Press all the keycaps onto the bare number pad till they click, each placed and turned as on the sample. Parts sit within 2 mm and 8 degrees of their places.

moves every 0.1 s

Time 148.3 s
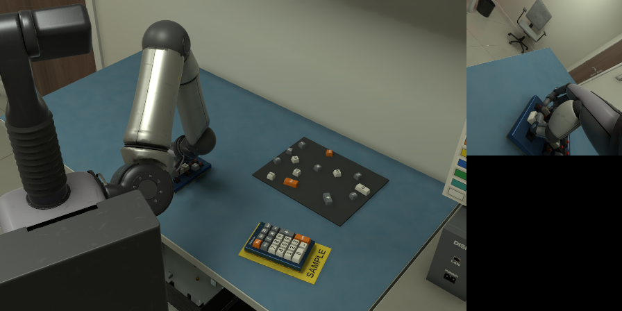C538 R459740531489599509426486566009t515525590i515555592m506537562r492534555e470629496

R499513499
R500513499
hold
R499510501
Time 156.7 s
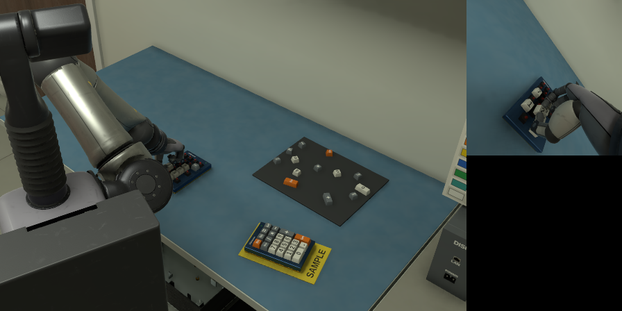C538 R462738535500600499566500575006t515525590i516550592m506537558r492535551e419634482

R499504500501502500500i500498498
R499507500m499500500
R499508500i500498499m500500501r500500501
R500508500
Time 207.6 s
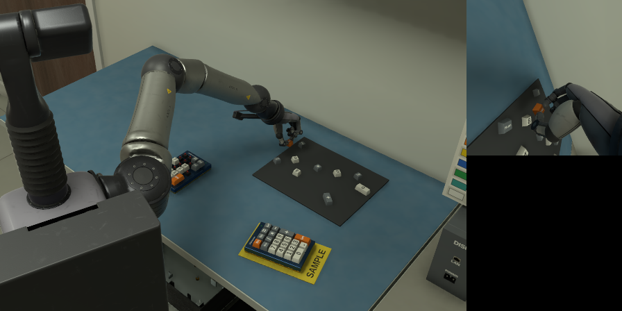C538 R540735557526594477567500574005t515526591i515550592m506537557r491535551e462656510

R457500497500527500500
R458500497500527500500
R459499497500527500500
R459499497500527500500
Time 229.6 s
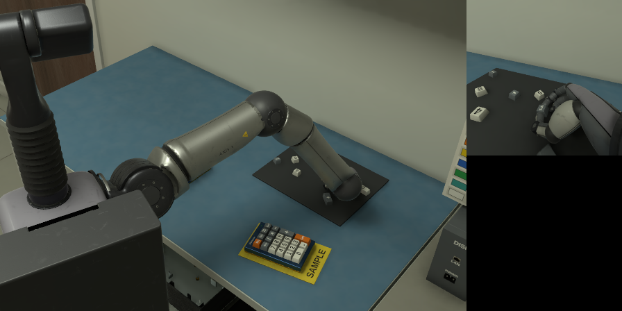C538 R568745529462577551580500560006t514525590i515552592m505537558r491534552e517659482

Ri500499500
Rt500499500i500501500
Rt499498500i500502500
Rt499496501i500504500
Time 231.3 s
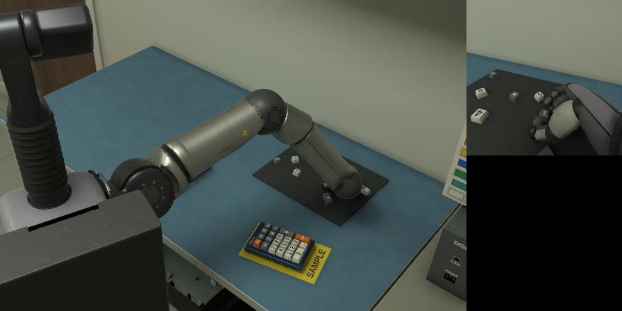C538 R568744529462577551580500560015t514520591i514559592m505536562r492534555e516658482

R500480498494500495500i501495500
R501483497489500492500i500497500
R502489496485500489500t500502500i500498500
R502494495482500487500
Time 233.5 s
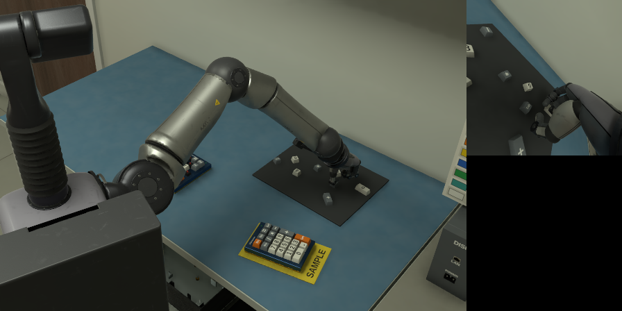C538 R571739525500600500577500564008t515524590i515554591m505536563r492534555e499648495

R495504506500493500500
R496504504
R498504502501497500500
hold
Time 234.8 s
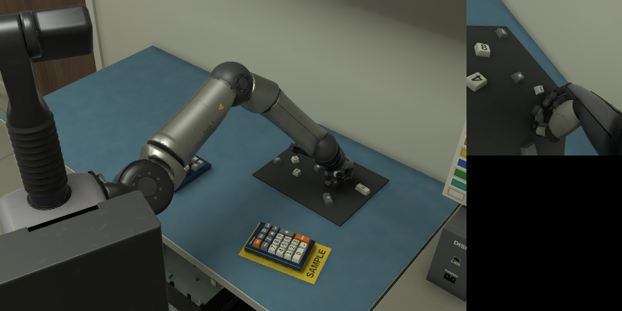C538 R569745528500600500573500569008t515524590i515554591m505536563r492534555e501651495

hold
hold
Rt500504500i500496500
Ri500495500
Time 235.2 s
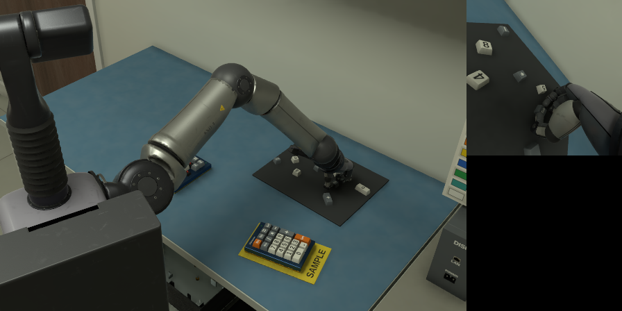C538 R569746528500600500573500569008t515525590i515554591m505536563r492534555e501652495

Rt500504500
Rt500498500i500499500
Rt500500499i500498499m500500498r500500499
Rm500500497r500500498
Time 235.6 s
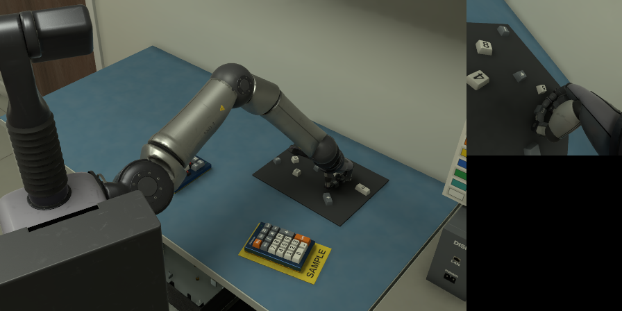C538 R569746528500600500573500569005t514526590i515551592m505536562r491534555e501652495

Rt500502499
R499496499i500498499m500500497r500500498
R499491499r500500498
R496485500501502500500m500500498
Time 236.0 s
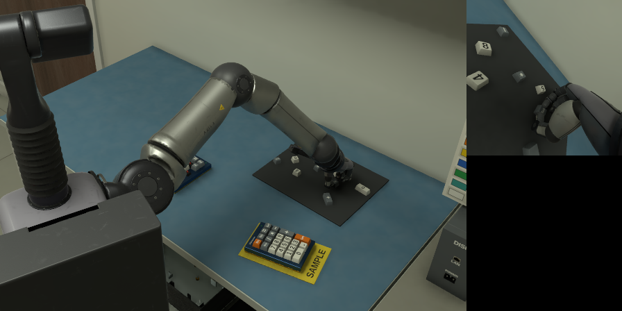C538 R569745528500600500573500569005t514526590i515551592m505536558r492534552e501651495

R492480501502504501500t500502499
R482478503504508503500r500501499
R473477505506511504500
R462480507508516505500
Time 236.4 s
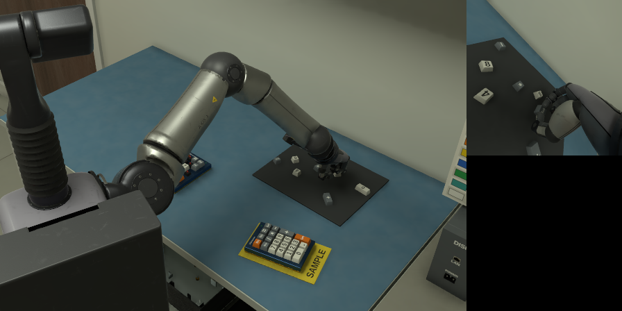C538 R564738529497600504578500562005t514526590i515551592m505536558r491535551e496646496

R455484509509520506500
R449490510509522506500
R447495510508523505500
R446498510507523504500
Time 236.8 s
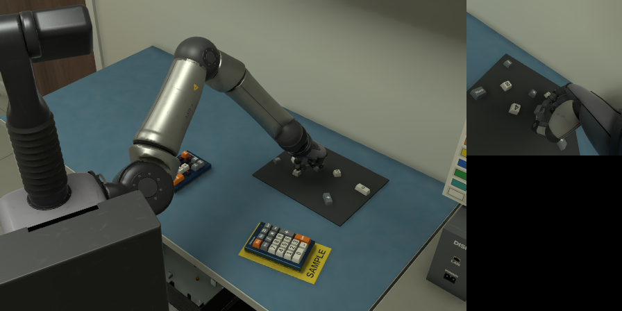C538 R549735532494599515591499542005t514526590i515551592m505536558r492535551e484639498

R446500510506524503500
R446500510506524502500
R446501510505524501500
R446501510503523501500
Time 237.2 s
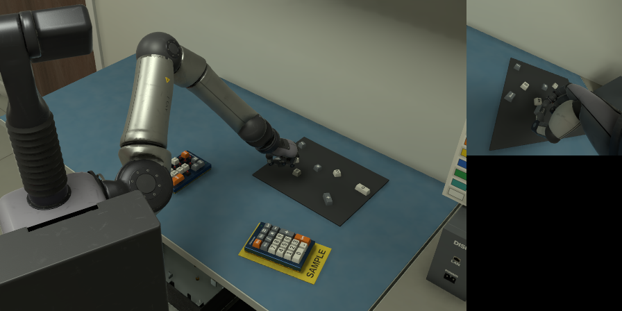C538 R532735536496597523598499518005t514526590i515551592m505536558r492535551e465639503

R446501510502523501500
R446500510500523500500e462494494
R446500511499523500500e474490492
R447498512498523500500e486488491
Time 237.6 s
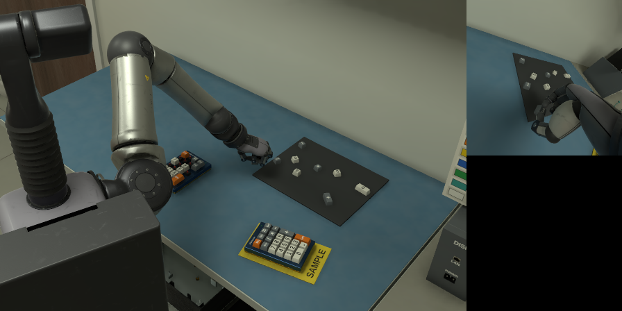C538 R516736539501597523600500493005t514526590i515551592m505536558r492535551e451638502

R448498513497524500500e499488492
R447498512496524501500e509490495
R446499512494524501500e516494498
R447498512493523502500e521500503
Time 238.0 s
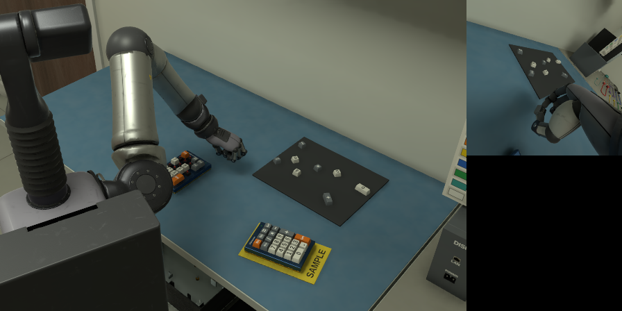C538 R499736543506598518595500468005t514526590i515551591m505536558r492535551e452635500

R447498513492523503500e524507507
R447498513491523505500e525514510
R449499512490523506500e524521513
R455501510491521506500e521524514
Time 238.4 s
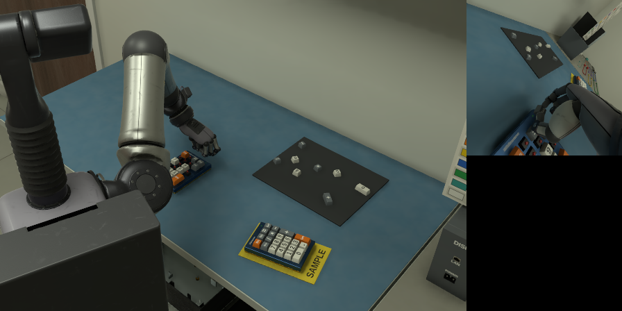C538 R483736547505600507584500445005t514526590i515551591m505536558r492535551e458638502

R463503508492517506500e517525513
R474505505495512505500e512520510
R484505503496508503500e510516507
R491503501498504502500
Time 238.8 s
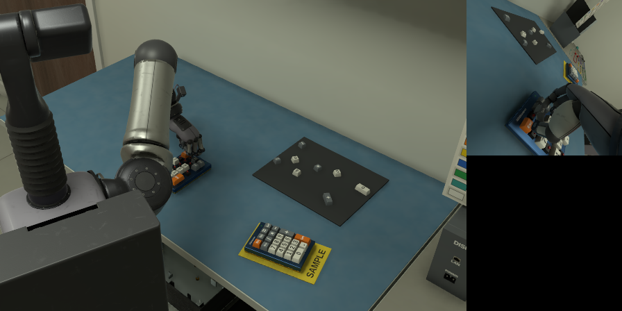C538 R475737548501600500576500435005t514526590i515551591m505536558r492535551e463645506

R496502500
hold
R499500499t501502500
hold
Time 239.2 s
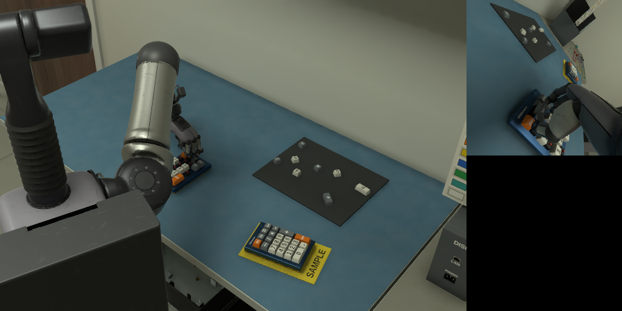C538 R474738548500600500575500434005t515526590i515551591m505536558r492535551e464646507

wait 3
R500499499
hold
hold
R500501500500498500500
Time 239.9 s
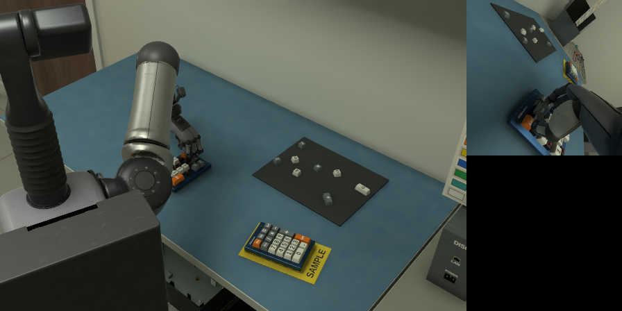C538 R474738548500600500575500434005t515526590i515551591m505536558r492535551e464646507

R500503500500496500500
R500505500t500501500r500499501
R500505500m500500501
R500504499
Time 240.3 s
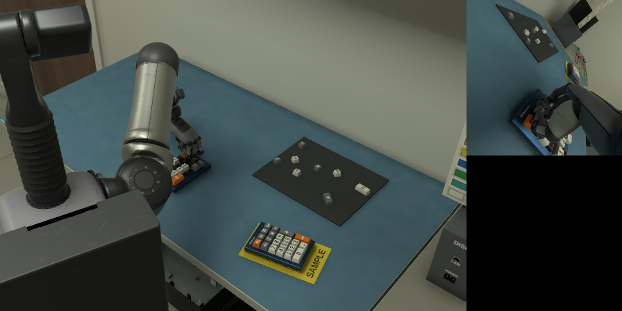C538 R474739549500600500577500437005t515526591i515551591m505536558r492534552e463647507

R500503499i500499500
Rt500501500
R499501499t500499500i500501500m500500499
Rt500497500i500502500
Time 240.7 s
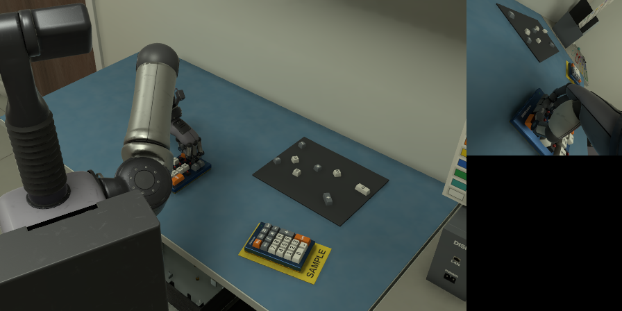C538 R474740549500600500578500437006t515526591i515551592m505536558r492534552e463647507

hold
hold
Ri500502500
R499497497
R498495496i499502500
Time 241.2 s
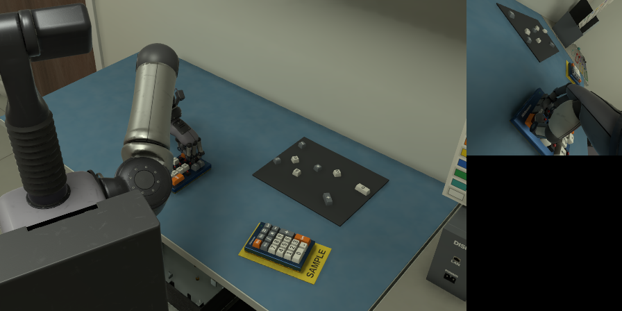C538 R474740548500600500578500437009t515524590i515553591m505536558r492534552e463647507

R497494496
Rt500501500m500500502r500500501
Rm500500503r500500502
Rm500500504r500500503
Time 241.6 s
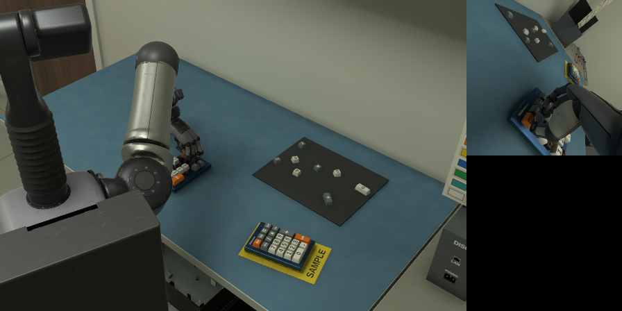C538 R474739548500600500578500437009t515524591i515554591m505536559r492534553e463646507

R500499499
hold
R501499499500500499500r500500501
R506499496496500494500m500500501
R511500494492500489500
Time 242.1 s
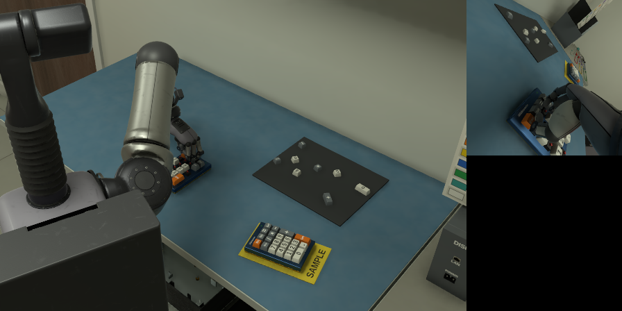C538 R474739548501600499577498437008t515524591i515554591m505536562r492534555e463646507

R510502494491500489500
R506506497t499500500
R502510498
R500513499
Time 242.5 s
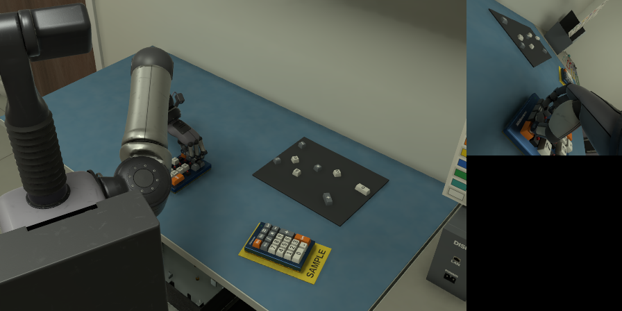C538 R477740546511599492577486437007t514525589i515554591m505536562r492534555e460650508

R500513498
hold
Rt500497504
hold
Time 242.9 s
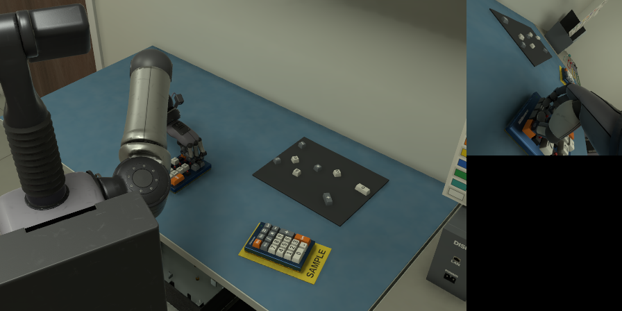C538 R476741547511599493577487437006t514526588i515554591m505536562r492534555e460651509

Rt500497505
Rt500496505
R501509498t500490506i499505501
R502500498t499484505i499511500
R504491497t499482505i499511500
R512487496500500499500t499482504i500505499
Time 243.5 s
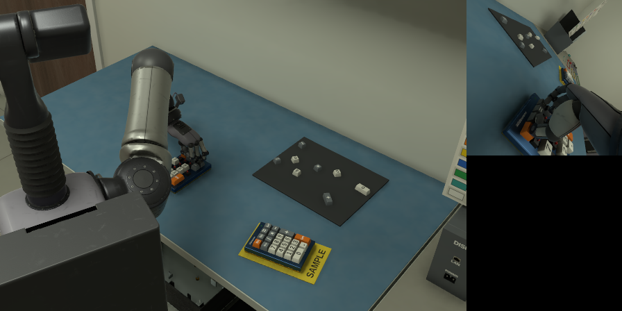C538 R477740546510599492577487437017t514520590i514563592m505536562r492534555e461650508

R523485494502501499500t499485503
R542487488504501498500t500496500i500499500e520480490
R558491483505502498500t500505498e527481489
R569496480506502497500t500508498
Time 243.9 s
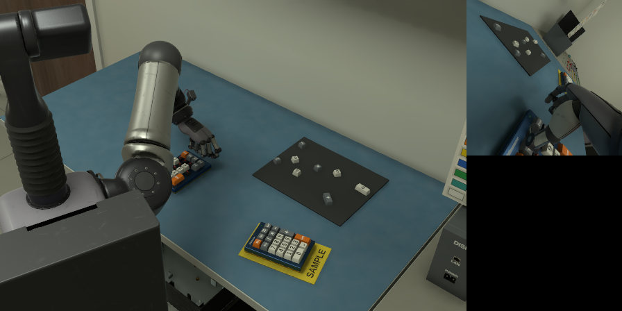C538 R488736544512599495576488436029t513509592i514564591m505536562r492534555e466645506

R573498480507502497500
R574499480507502497500
R574499479507502497500
R574500479507502497500e532495487
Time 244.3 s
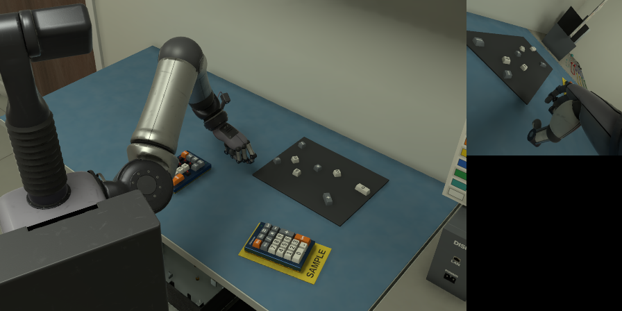C538 R511736539514599502574491434023t513515591i514564591m505536562r492534555e477641502

R574500479507502497500e530498488
R574500479507502497500e530501488
R575499479507502497500e531504487
R575499479507502497500e531507488
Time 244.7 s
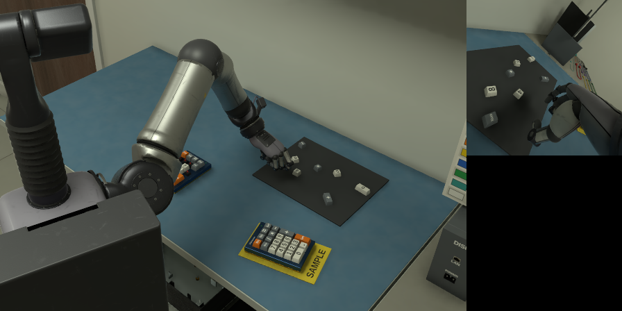C538 R534736533517598509572494431023t513515591i514564591m505536562r492534555e487640498

R575499480507502496500e532510487
R574499480507502496500e533513487
R574499480507502496500e533516486
R574502480507502496500
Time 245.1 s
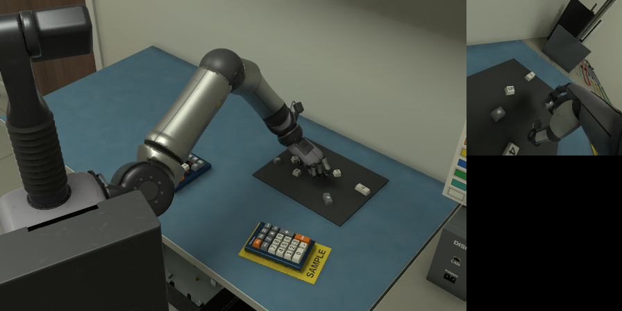C538 R558736528520597516571497429023t513515591i514564591m505536562r492534555e497644494

R573505480507502496500
R564508482506502496500
R553510485505502497500
R537511490
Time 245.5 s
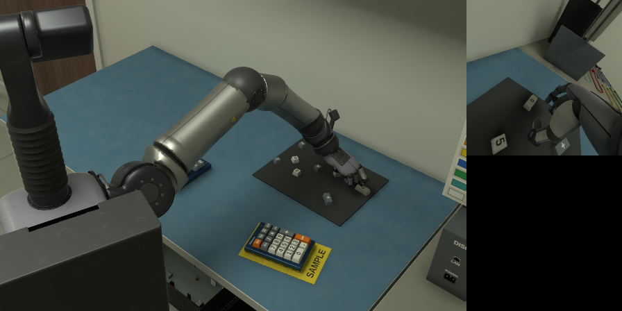C538 R579738523523595522569500428023t513515591i514564591m505536562r492534555e507652490

R523509493
R512507496501500499500
R505504498501500499500
hold
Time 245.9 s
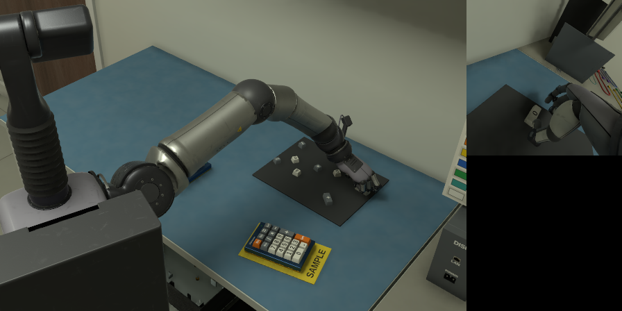C538 R586741521524594523569500427023t513515591i514564591m505536562r492534555e511657488

hold
hold
R501505502
R502510504
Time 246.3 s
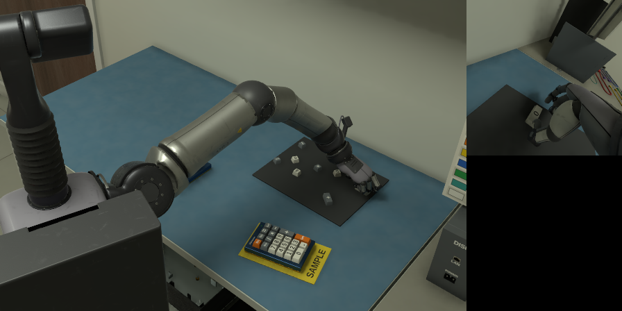C538 R586742522525594524568500427023t513515591i514564591m505536562r492534555e511657488

R502513504
R501511503
R500507501
R499503500
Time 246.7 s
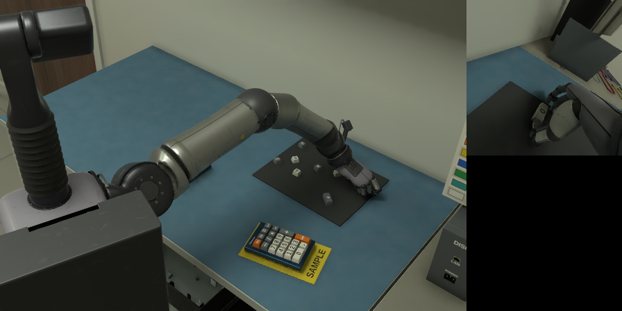C538 R587746523525594524568500427023t513515591i514564591m505536562r492534555e513661488

hold
Rt500502500i500496500
Ri500495500
Rt501502500
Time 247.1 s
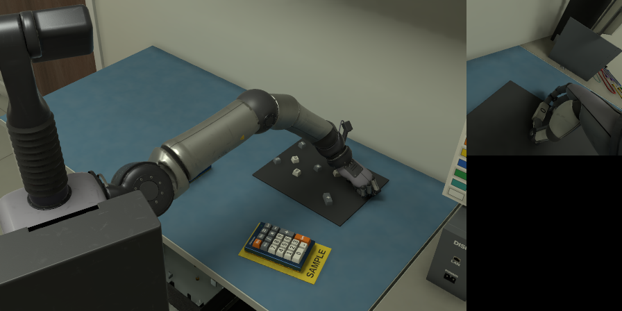C538 R587746523525594524568500427020t513516591i514560591m505536562r492534555e513662488

Rt501503499
Rt500500499m500500499
Ri500498499m500500498r500500498
Rt500502499i501496499m500500497
